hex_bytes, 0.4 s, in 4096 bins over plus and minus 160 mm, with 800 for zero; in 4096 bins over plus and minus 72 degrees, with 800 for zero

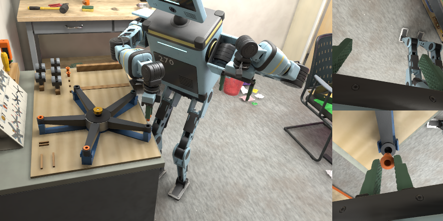R -2 774 1047, -2 100 0, 22 1 98, 22. L 350 655 1085, 0 100 0, -85 0 53, 110. Base. Camera 930, 5 58 81, 100 -9 0

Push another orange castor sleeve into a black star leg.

7F77FF83D800800800FFF800800800800800800000800800800
